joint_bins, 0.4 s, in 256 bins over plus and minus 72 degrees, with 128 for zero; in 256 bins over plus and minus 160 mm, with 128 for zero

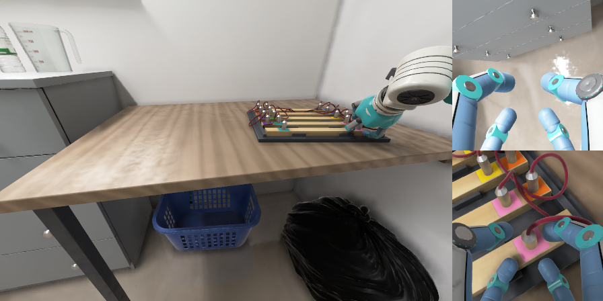R joints 19 68 -25 115 17 -79 -135, 499 -508 48, 62 -48 -62, -76 -16 -63, 36, tips 0 -26 123, 26 0 123, 0 23 123, -22 0 122. L joints 127 101 -123 124 -107 65 -20, 461 458 213, 51 24 -83, 37 -93 -4, 35, tips 0 25 123, 24 0 123, 0 -24 123, -23 0 123. Torso joints 366. Base. Head -14 29. Camera 166 -23 204, 85 -22 -48, -25 -97 0

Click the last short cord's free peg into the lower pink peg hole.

128 131 135 141 134 115 130 71 128 129 128 126 128 128 128 128 128 127 128 128 128 128 128 128 128 128 128 71 128 128 128 128 128 128 128 128 128 128 128 128 128 128 128 128 128 128
